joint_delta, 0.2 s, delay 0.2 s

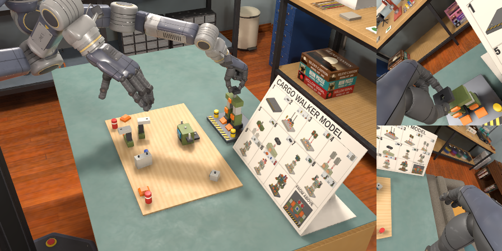R joints -66 83 51 102 -71 -97 -26, 483 -61 411, 0 0 -100, 100 0 0, 96, tips 15 -12 123, 21 106 124, 4 106 125, -13 107 122, -28 104 102. L joints 43 77 -86 46 50 -59 51, 676 446 173, -1 0 -100, -79 -62 1, 11, tips 15 -29 124, 15 -64 125, 7 -45 63, -10 -43 56, -22 -42 51. Torso joints 697. Base. Camera 828 -809 914, -20 78 -59, 97 25 -1

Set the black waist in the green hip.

L496495500491497503500489t501484495i502515495m500500500r500501500l501500500 B500500500
